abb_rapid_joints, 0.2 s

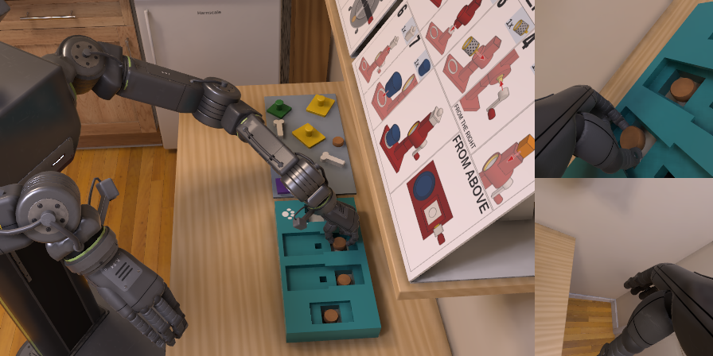R joints 140 40 -119 101 97 -68 56, 544 -165 414, 0 0 -100, 100 0 0, 81, tips 13 -10 103, 18 89 104, 3 90 105, -11 90 102, -24 88 86. L joints 50 39 -53 75 32 -65 50, 647 304 49, -1 0 -100, -95 -32 1, 14, tips 12 -20 104, 13 -57 105, 5 -37 56, -8 -35 50, -18 -34 45. Torso joints 806. Base. Camera 857 -400 1093, -32 57 -76, 87 49 0
T_ROB_R: MoveAbsJ [140.4,40.1,-119.1,100.5,96.8,-68.3,56.5], vmax, fine, tool0;
T_ROB_R: g_MoveTo 80.6;
T_ROB_R: Set_thumb [12.6,-10.4,103.3];
T_ROB_R: Set_index [17.7,89.0,104.3];
T_ROB_R: Set_middle [3.3,89.6,105.3];
T_ROB_R: Set_ring [-10.5,89.9,102.2];
T_ROB_R: Set_little [-23.7,87.8,85.8];
T_ROB_L: MoveAbsJ [50.3,39.4,-52.5,75.1,31.5,-65.4,50.2], vmax, fine, tool0;
T_ROB_L: g_MoveTo 14.1;
T_ROB_L: Set_thumb [12.2,-20.2,104.1];
T_ROB_L: Set_index [12.6,-56.6,104.9];
T_ROB_L: Set_middle [5.5,-37.3,56.1];
T_ROB_L: Set_ring [-8.3,-34.6,49.8];
T_ROB_L: Set_little [-18.4,-34.2,44.7];
Set_torso [806.2];
Set_base [0.0,0.0,0.0];

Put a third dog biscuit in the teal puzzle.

T_ROB_L: MoveAbsJ [50.3,39.3,-52.5,74.9,31.6,-65.2,50.1], vmax, fine, tool0;
T_ROB_L: g_MoveTo 14.2;
T_ROB_L: Set_thumb [12.2,-19.2,104.1];
T_ROB_L: Set_index [12.6,-57.6,104.9];
T_ROB_L: Set_middle [5.4,-37.4,56.5];
T_ROB_L: Set_ring [-8.4,-34.7,49.8];
T_ROB_L: Set_little [-18.2,-34.2,44.6];
Set_base [-0.1,0.1,0.0];
